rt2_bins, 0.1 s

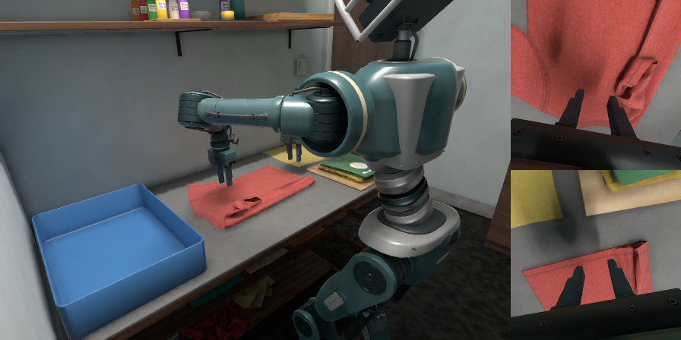R 527 -142 84, -6 -2 -100, -99 -12 7, 37. L 514 216 90, -8 -1 -100, -99 -12 8, 37. Base. Camera -380 723 570, 74 -54 -40, -60 -80 -4

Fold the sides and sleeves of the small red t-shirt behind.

0 128 128 128 128 128 128 170 123 128 126 128 128 128 170 128 128 128
